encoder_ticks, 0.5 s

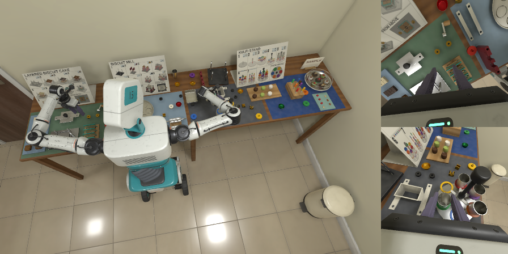R joints 108 82 -124 112 -131 93 119, 387 -593 887, 6 -66 -75, -100 -9 0, 40. L joints 116 77 -109 97 -84 96 -6, 420 461 962, 0 0 -100, -42 -91 0, 52. Torso joints 332. Base. Camera -426 -228 2175, 45 -5 -89, -15 -99 -2
3272,2981,641,3319,552,3108,3397,40,3365,2926,811,3151,1095,3136,1980,52,332,0,0,2048

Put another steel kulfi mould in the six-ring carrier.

3271,2981,640,3319,552,3107,3399,52,3365,2926,811,3151,1095,3136,1980,52,332,0,0,2048
